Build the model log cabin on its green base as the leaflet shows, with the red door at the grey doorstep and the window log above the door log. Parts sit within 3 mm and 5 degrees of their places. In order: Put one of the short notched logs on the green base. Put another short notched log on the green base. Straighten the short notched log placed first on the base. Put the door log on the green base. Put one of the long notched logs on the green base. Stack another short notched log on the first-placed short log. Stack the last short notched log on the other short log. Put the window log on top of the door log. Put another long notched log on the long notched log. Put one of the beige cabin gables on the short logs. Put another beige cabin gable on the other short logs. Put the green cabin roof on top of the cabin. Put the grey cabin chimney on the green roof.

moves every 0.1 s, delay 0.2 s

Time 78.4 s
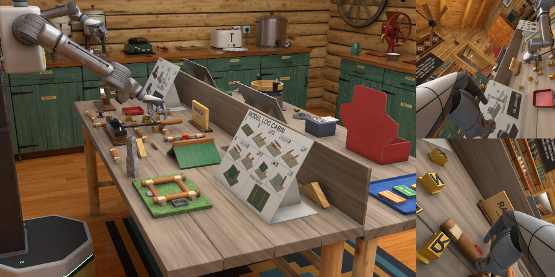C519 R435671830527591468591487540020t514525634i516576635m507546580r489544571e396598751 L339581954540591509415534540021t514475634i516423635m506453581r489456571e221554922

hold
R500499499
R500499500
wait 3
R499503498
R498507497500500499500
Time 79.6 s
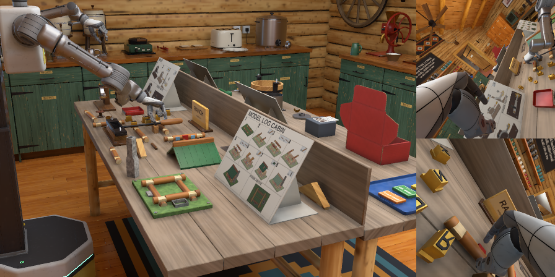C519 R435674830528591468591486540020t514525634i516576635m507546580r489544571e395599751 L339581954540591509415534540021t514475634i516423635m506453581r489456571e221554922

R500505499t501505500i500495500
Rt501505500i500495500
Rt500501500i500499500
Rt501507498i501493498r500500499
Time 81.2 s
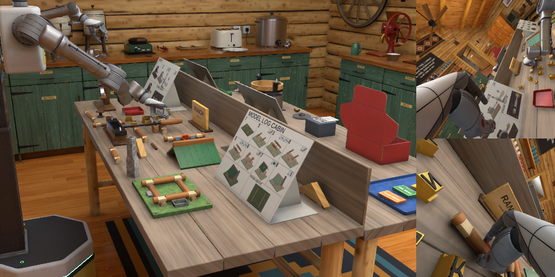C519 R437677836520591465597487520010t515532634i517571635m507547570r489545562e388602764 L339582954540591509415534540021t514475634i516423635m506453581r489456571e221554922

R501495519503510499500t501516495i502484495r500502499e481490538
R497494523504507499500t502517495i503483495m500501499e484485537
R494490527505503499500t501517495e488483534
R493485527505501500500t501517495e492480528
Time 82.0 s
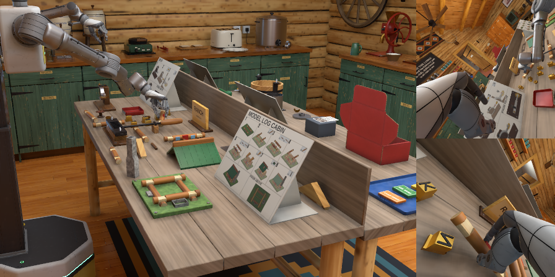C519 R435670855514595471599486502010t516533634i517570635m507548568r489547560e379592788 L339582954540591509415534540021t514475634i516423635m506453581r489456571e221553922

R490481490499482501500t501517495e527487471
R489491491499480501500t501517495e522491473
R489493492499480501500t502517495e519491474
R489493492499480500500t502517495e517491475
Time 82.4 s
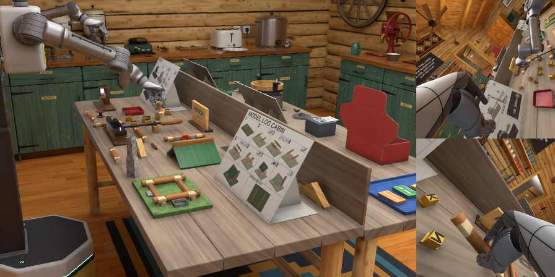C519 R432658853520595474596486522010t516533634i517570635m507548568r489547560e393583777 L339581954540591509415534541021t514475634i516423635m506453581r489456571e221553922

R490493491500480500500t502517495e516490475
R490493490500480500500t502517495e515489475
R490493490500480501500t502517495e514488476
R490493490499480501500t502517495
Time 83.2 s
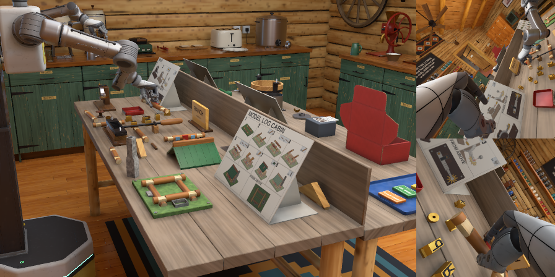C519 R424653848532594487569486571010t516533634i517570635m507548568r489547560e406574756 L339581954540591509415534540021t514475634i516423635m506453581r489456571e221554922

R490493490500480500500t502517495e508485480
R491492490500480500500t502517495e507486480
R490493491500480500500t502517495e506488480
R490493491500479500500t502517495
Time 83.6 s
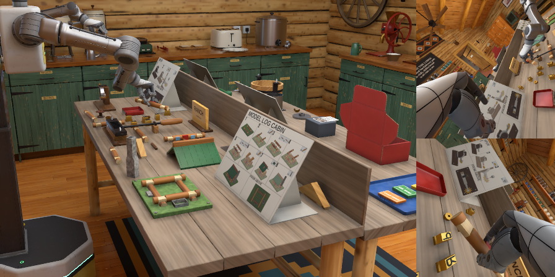C519 R421651845535594496546486587010t516533634i517570635m507548568r489547560e410569747 L339581954540591509415534541021t514475634i516423635m506453581r489456571e221554922

R490493491500479500500t502517495
R491493491500480500500t502517495
R491493491500480500500t502517495
R491492491501480500500t502517495
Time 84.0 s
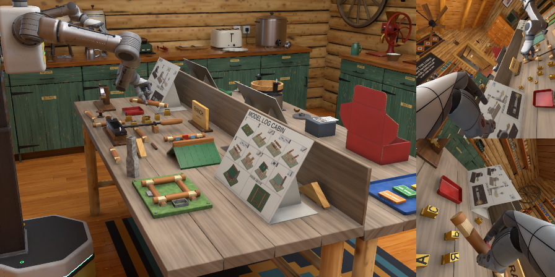C519 R417648842536593506519487597010t516533634i517570635m507548568r489547560e412564739 L339581954540591509415534540021t514475634i516423635m506453581r489456571e221554922

R490492491501479500500
R491493490500479500500
R492493490500480500500
R491493491500480500500
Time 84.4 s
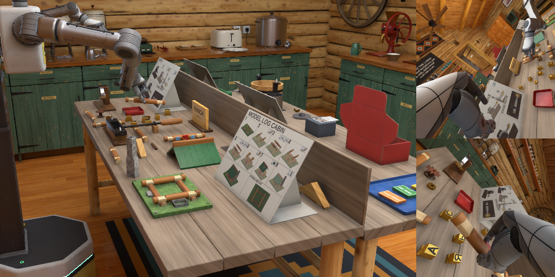C519 R413646839533593516491486599010t516533634i517570635m507548568r489547560e413560732 L339581954540591509415534540021t514475634i516423635m506453581r489456571e221554922

R491493491501479500500
R491493492501479500500
R492493491501480500500
R492492491500480499500
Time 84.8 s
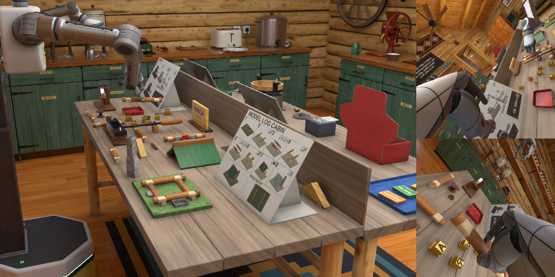C519 R409643837528593525464486592010t516533634i517570635m507548568r489547560e414556727 L339582954540591509415534540021t514475634i516423635m506453581r489456571e221554922

R492493491500479499500
R491493492501479500500e500497500
R492493492501480500500e500499500
R492494491500480500500
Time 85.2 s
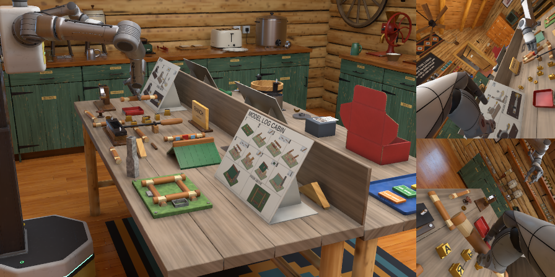C519 R406641834521592532439487578010t516533634i517570635m507548568r489547560e414552726 L339581954540591509415534540021t514475634i516423635m506453581r489456571e221554922

R492493491500479500500
R492493492500479500500
R492493492501480499500
R492493492501480499500
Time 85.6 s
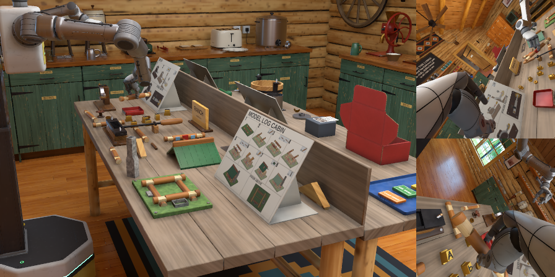C519 R402638831513592537422486561010t516533634i517570635m507548568r489547560e415550726 L339581954540591509415534541021t514475634i516423635m506453581r489456571e221554922

R492493491501480500500
R491493492500479500500
R491494492500479500500
R491494493500479500500
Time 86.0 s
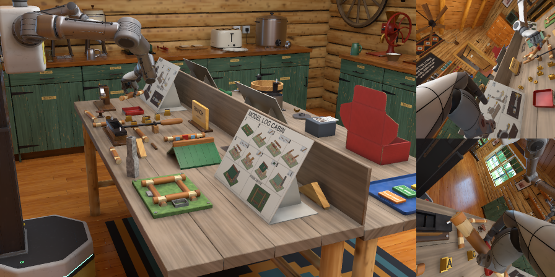C519 R398636828501591540407486533010t516533634i517570635m507548568r489547560e415549729 L339581954540591509415534540021t514475634i516423635m506453581r489456571e221554922

R492494492500480500500
R492493493501480500500
R492493492501480500500
R491493493501479500500
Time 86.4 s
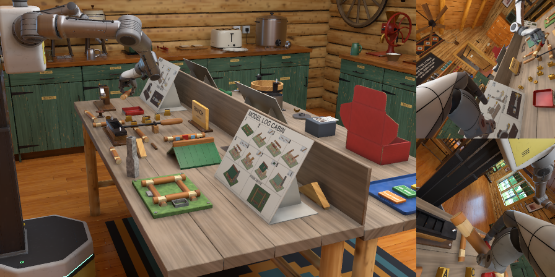C519 R395633825490591539401487505010t516533634i517570635m507548568r489547560e415547734 L339582954540591509415534540021t514475634i516423635m506453581r489456571e221554922

R491494493500479500500
R492494493500481500500
R493494494500482500500
R494495495500486500500
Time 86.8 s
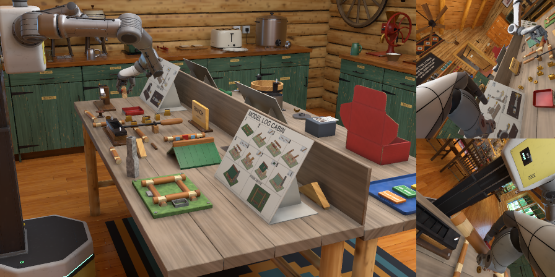C519 R391631823479591536404486477010t516533634i517570635m507548568r489547560e414545740 L339581954540591509415534540021t514475634i516423635m506453581r489456571e221554922

R495497496500491500500
R497498497500496500500t502514496i501486496
Rt502509498i500491498
Rt502507498i500493498
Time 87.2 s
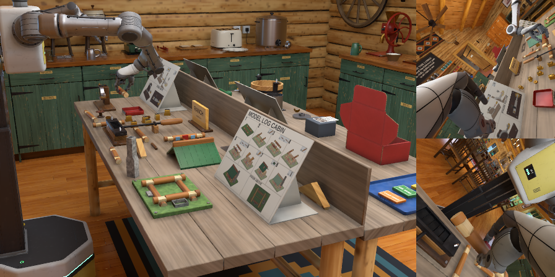C519 R389629821473591532409487461010t516533634i517570635m507548568r489547560e414544745 L339582954540591509415534540021t514475634i516423635m506453581r489456571e221554922

Rt502507498
Rt502507498m500500501r500499501
Rt502508498 B500497500
B500492500
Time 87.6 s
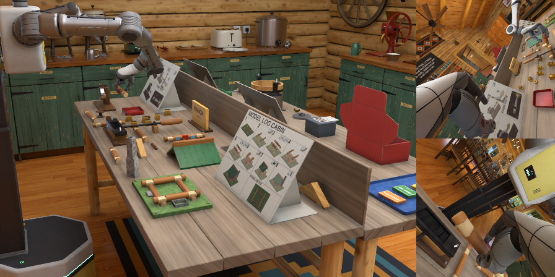C519 R389629821473591532409486461011t515532634i516571635m507548568r489547560e414544745 L339581954540591509415534540021t514475634i516423635m506453581r489456571e221554922

B499486500
B498481500
B498475500
B497468500
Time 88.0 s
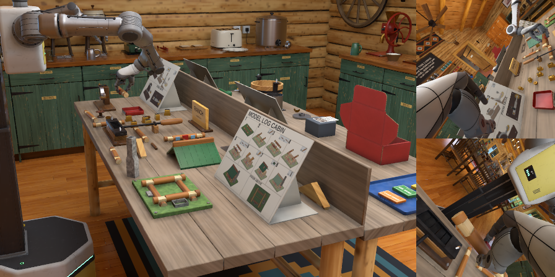C519 R390629819473591532409486461011t515532634i516571635m507548569r489546561e415544743 L340582952541591508415534540021t514475634i516423635m506453581r489456571e222554919

B497463500
B496458500
B496453500
B496448500
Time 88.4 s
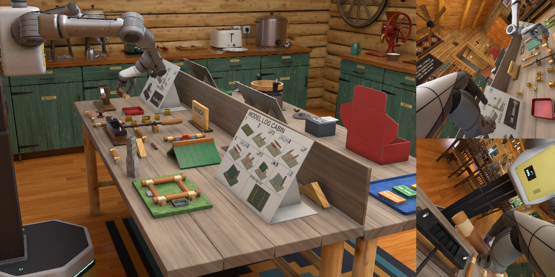C519 R393629807473591532409486461011t515532634i516571635m507548569r489546561e418544731 L343582940540591509415534540021t514475634i516423635m506453581r489456571e226554907

B496444500
B495440500
B494436500
B494433500
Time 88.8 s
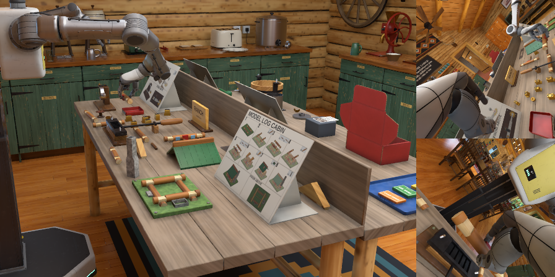C519 R400629784473591532409486461011t515532634i516571635m507548569r489546561e425544711 L351582917540591509415534540021t514475634i516423635m506453581r489456571e232554888

B494430500
B494427500
B494425500
B494424500
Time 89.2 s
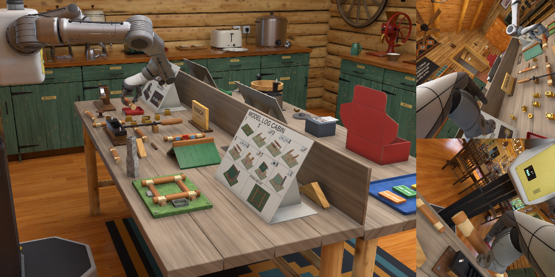C519 R409629757473591532409487461011t515532634i516571635m507548569r489546561e433544685 L359582890540591509415534540021t514475634i516423635m506453581r489456571e240554861

B494423500
B494422500
B494421500
B493421500
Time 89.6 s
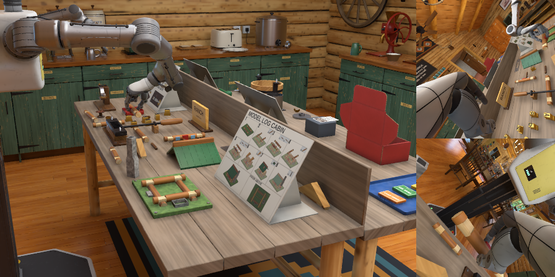C519 R417629731473591532409486461011t515532634i516571635m507548569r489546561e442544655 L367581864540591509415534540021t514475634i516423635m506453581r489456571e250554831

B493422500
B493424500
B494426500
B494427500
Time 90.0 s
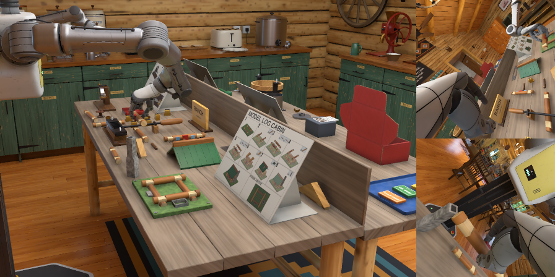C519 R428629696473591532409486460011t515532634i516571635m507548569r489546561e452544624 L378581829540591509415534540021t514475634i516423635m506453581r489456571e259554800

B495429500
B495432500
B495436500
B494440500
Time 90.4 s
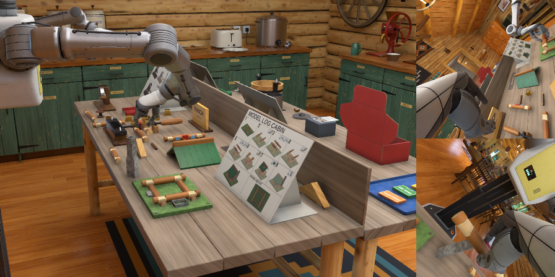C519 R437629668473591532409486460011t515532634i516571635m507548569r489546561e461544596 L387581801540591509415534540021t514475634i516423635m506453581r489456571e268554772

B495444500
B496448500
B496453500
B496457500
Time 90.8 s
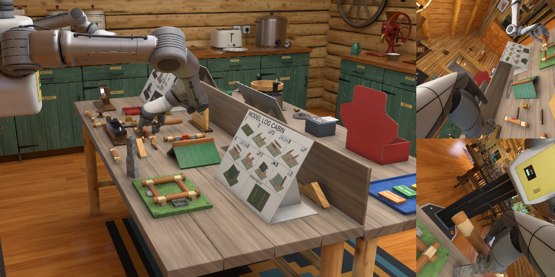C519 R444629644473591532409487460011t515532634i516571635m507548569r489546561e468544572 L394581777540591509415534540021t514475634i516423635m506453581r489456571e276554748

B497463500
B498468500
B498474500
B498480500
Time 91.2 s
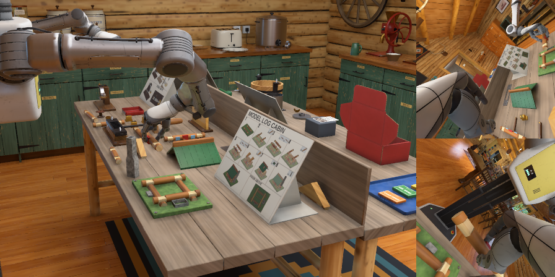C519 R449629628473591532409486460011t515532634i516571635m507548569r489546561e474544554 L399581761540591509415534540021t514475634i516423635m506453581r489456571e281554730

B499486500
B499492500
hold
hold
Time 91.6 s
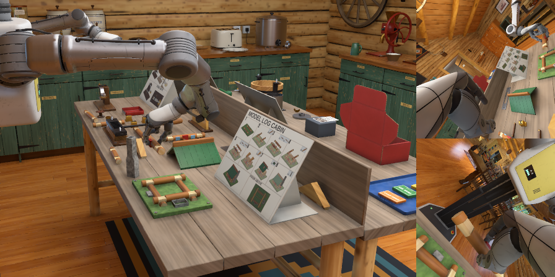C519 R452629621473591532409487461011t515532634i516571635m507548569r489546561e477544546 L402581754540591509415534540021t514475634i516423635m506453581r489456571e284554722

hold
hold
hold
R500506497
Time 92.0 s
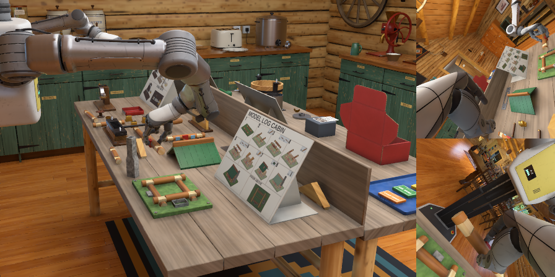C519 R451629621473591532409486460011t515532634i516571635m507548569r489546561e477544545 L401582754540591509415534540021t514475634i516423635m506453581r489456571e284554721

R500514498t500508498
R499527499
R500538499
R500547497t500509498i501491498
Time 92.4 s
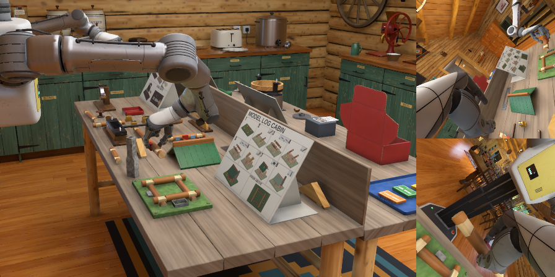C519 R452633621472591532409486460011t515532634i516571635m507548569r489546561e477546545 L402581753540591509415534540021t514475634i516423635m506453581r489456571e284554721

R501550497501499499500t501510498i502490498
R500548497t501512497i502488497m500500499r500501499
R500543498t500514496i502486496
R500533498t501516496i502485496
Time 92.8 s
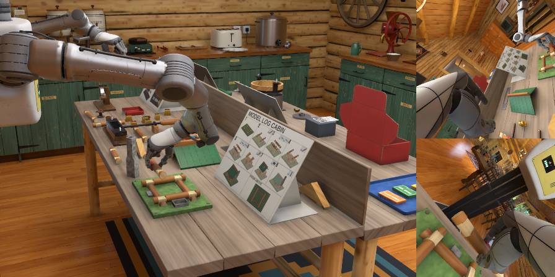C519 R452653620472590532410486460011t515532634i516571635m507548569r489546561e475560549 L402582754540591509415534540021t514475634i516423635m506453581r489456571e284554721

R500521498t501517495i502483495
R500510498t501517495
Rt500514496i502486496
R499499499t500509498i502491498
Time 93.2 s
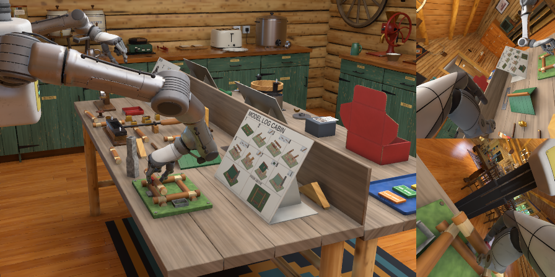C519 R452665620472590532410487459011t516532634i516570635m507548568r489547560e471571552 L402582754540591509415534540021t514475634i516423635m506453581r489456571e284554721

Rt500507498i501493498
R499499499t500507498m500500501
R499501498501500499500t500508498r500499501
R499503498502501499500t500508498
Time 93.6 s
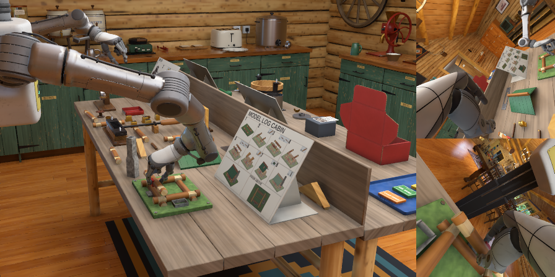C519 R452665620473591532409487459011t515532634i516570635m507548568r489547560e471571552 L402581753540591509415534540021t514475634i516423635m506453581r489456571e284554721

R499504498503501500500t500508498e499503499
R499504498t500508498
R499504499t500508498
R499505499t500508498
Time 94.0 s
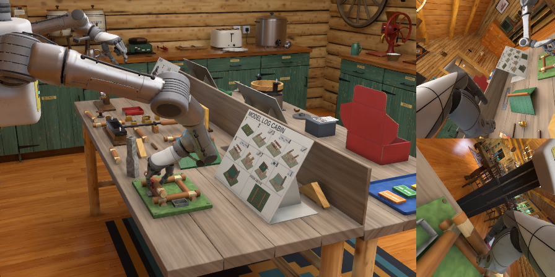C519 R452667620473590535409488460011t515532634i516570635m507548568r489546561e471572551 L402581753540591509415534540021t514475634i516423635m506453581r489456571e284554721

R499504499t500508498
R499504498t500508498
R500504498t500508498
R500504498t500508498
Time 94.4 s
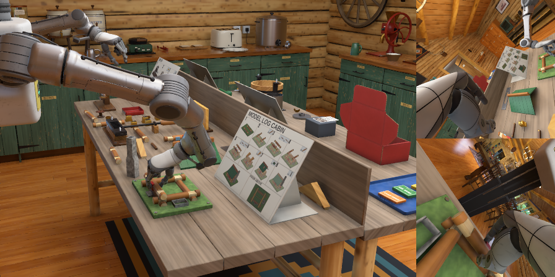C519 R452669620473590535409488460011t515532634i516571635m507548568r489546561e471573551 L402582754540591509415534540021t514475634i516423635m506453581r489456571e284554721

Rt500508498
R499500499t500508498
Rt499508498
Rt499508498
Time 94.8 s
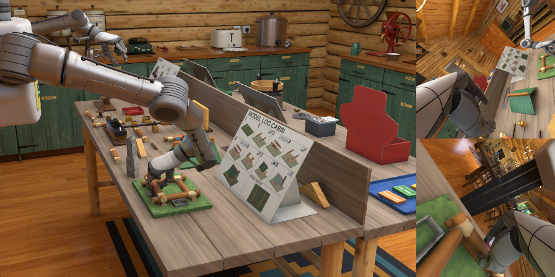C519 R452671620473590535409488460011t515532634i516571635m507548568r489546561e470575552 L402582754540591509415534540021t514475634i516423635m506453581r489456571e284554721

Rt500506499i501494499 L499500499
Rt500502500i500498500 L500506502501498500500
R499498499t500499500i500501500 L501514506501495501500
R499497499 L504526511502492502500
R500496499t500499500i500501500 L506536517504489503500
R500490499t500499500i500501500 L507545521505486504500e511483506
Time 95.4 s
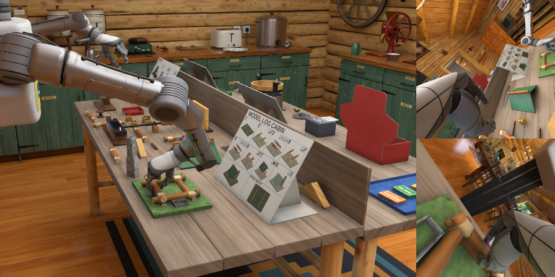C519 R452671620473590535409489460012t515531635i516571635m507548568r489546561e470575552 L402583755540591510414533539021t514475634i516423635m506453581r489456571e284554721

R500483498500501500500 L508548522505484504500e516475509
R502476496500505500500t499496500i500503500 L508549523505484504500e523473511
R504472495500510501500t499496500i500503500m500499504r500499503 L506548523505484504500e523495511
R506476493499515501500m500499507r500499506 L505548523504485504500
